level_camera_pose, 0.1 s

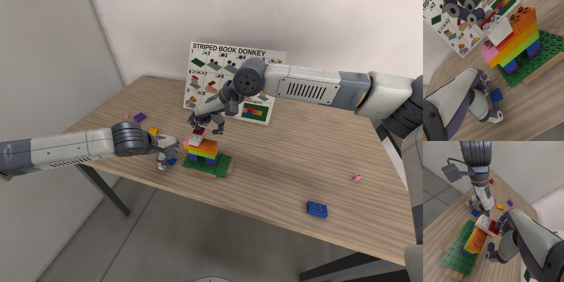R -17 367 399, -2 100 1, -95 -2 32, 23, tips 16 20 107, 17 72 106, 6 43 74, -10 40 66, -22 39 59. L -147 485 380, 0 100 0, -39 0 -92, 25, tips 16 -19 106, 17 -74 108, 6 -44 74, -10 -40 66, -21 -39 59. Base. Head -2 46. Camera 1245, 0 71 70, 100 0 0
R496592350498600501405498532023t500500500i500500500m500500500r500500500l500500500 L463621345500600500461500408025t500500500i500500500m500500500r500500500l500500500 B500500500 E500500

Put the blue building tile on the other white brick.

R496594350500600500405500531026t501500501i498506506r500501499 L463625345500600500462500408019t500497500i500505500r500500499
